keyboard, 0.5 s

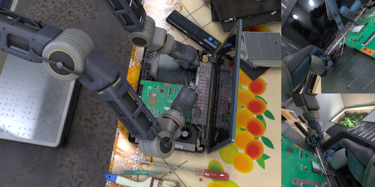R 127 884 323, 37 75 54, 43 -66 62, 0, tips 17 37 67, 14 40 104, 5 36 62, -8 34 56. L 139 925 423, 33 94 -9, -91 34 23, 0, tips 15 -32 91, 16 -45 93, 5 -37 61, -9 -34 55. Camera 936, -2 94 34, 100 2 0

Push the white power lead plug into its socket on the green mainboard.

L> d1 r8 s2 middle 0 0 -3 ring 0 0 -2
